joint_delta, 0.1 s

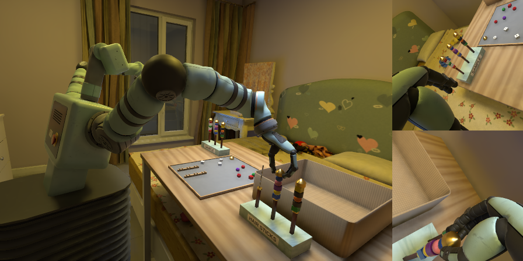R joints 42 129 -42 102 111 -86 118, 405 -622 973, -1 0 -100, 10 -100 0, 19, tips 12 23 104, 17 55 105, 3 55 105. L joints -15 135 46 95 154 -63 6, 530 240 1077, 0 0 -100, -77 64 0, 81, tips 13 10 103, 18 -89 104, 3 -90 105. Torso joints 138. Base. Camera -140 -858 1209, 66 71 -23, 74 -67 5

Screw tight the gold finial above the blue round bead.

R403428647433593264756485t501505499i500496499m500499499 L501499500502499500500500 B500500500
